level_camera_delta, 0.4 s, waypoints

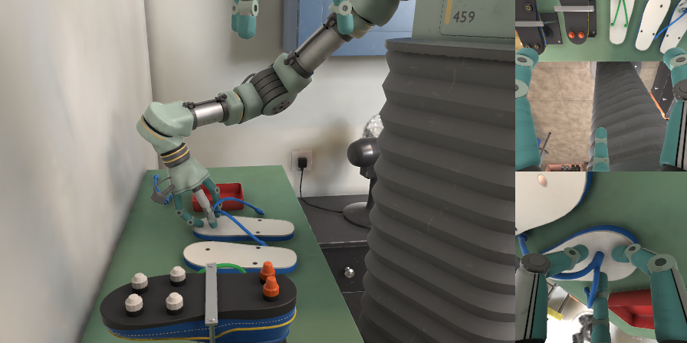R -110 440 856, 38 92 2, -42 15 90, 33, tips 0 -25 147, 19 11 146, -22 13 147. L 23 16 530, 0 100 0, -59 0 81, 142, tips 0 82 147, 71 -41 147, -71 -41 147. Base. Camera 1257, 0 36 93, 100 0 0

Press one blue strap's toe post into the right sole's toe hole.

R474467500496496520492t500505500i498499501m504498500 L499500501 B500500500
